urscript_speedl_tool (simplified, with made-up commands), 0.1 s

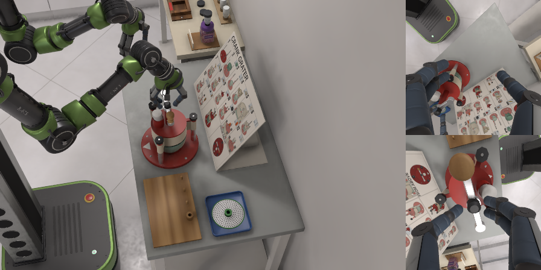R -97 1324 1068, -7 100 0, -100 -7 -6, 34, tips 0 -26 145, 12 25 146, -12 24 146. L -211 1269 1269, 0 100 0, 55 0 84, 80, tips 0 49 146, 12 -48 147, -12 -48 147. Base. Camera 1570, 1 82 58, 100 -2 0

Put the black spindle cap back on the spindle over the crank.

right: speedl(in_tool([0.001, 0.003, -0.043, 0.00, 0.00, 0.00]), a=5)
right: rq_move(164)
right: set_thumb([0.000, -0.062, 0.003])
right: set_index([0.000, 0.062, 0.004])
right: set_middle([0.000, 0.060, 0.004])
left: speedl(in_tool([0.000, 0.000, 0.000, 0.00, 0.00, 0.00]), a=5)
left: rq_move(93)
left: set_thumb([0.000, 0.000, 0.000])
left: set_index([0.000, 0.000, 0.000])
left: set_middle([0.000, 0.000, 0.000])
set_base([0.000, 0.000, 0.00])
